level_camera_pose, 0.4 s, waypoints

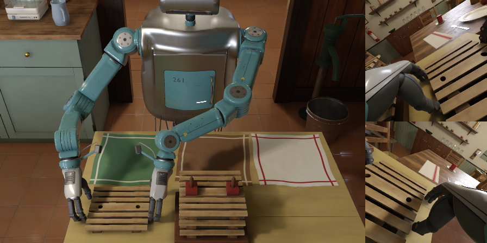R -307 959 765, 21 98 -1, -7 0 -100, 68, tips 15 6 124, 21 89 125, 4 89 125. L -93 960 766, -21 98 -1, -7 0 100, 68, tips 15 -5 124, 22 -89 126, 4 -89 125. Base. Camera 1779, 0 62 78, 100 0 0
R423740441521598499493500400068t500500500i500500500m500500500 L477740441479598499493500600068t500500500i500500500m500500500 B500500500

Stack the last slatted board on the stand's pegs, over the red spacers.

R423740441521598499493500400069 L476741442479598499493500600069
